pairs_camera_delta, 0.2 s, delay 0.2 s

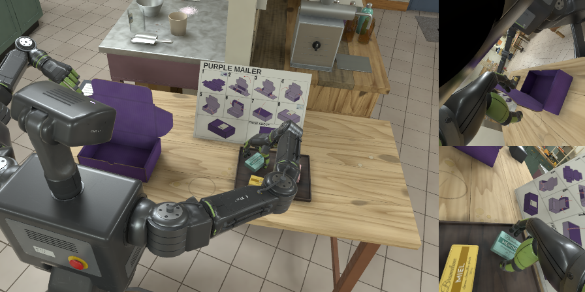R 136 51 1419, -4 72 69, -72 -50 48, 70, tips 15 5 125, 24 91 126, 6 88 126, -10 40 66, -21 39 59. L -505 -180 1346, 51 62 60, -63 -20 75, 55, tips 15 -12 124, 24 -82 125, 7 -82 125, -10 -40 67, -21 -39 59. Base. Camera 1051, 5 -71 -70

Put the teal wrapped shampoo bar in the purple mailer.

R: position x=+0 y=+3 z=+3 rotation rx=+0.1 ry=+0.0 rz=+0.0 grip=-12 thumb thumb_x=+0 thumb_y=+6 thumb_z=+0 index index_x=+0 index_y=-5 index_z=+0 middle middle_x=+0 middle_y=-8 middle_z=+0 ring ring_x=+0 ring_y=+0 ring_z=+0 little little_x=+0 little_y=+0 little_z=+0 | L: position x=+0 y=+0 z=+0 grip=-1 thumb thumb_x=+0 thumb_y=+0 thumb_z=+0 index index_x=+0 index_y=+1 index_z=+0 middle middle_x=+0 middle_y=+0 middle_z=+1 ring ring_x=+0 ring_y=+0 ring_z=+1 little little_x=+0 little_y=+0 little_z=+0 | base forward=+0 left=+0 turn_left=+0.0
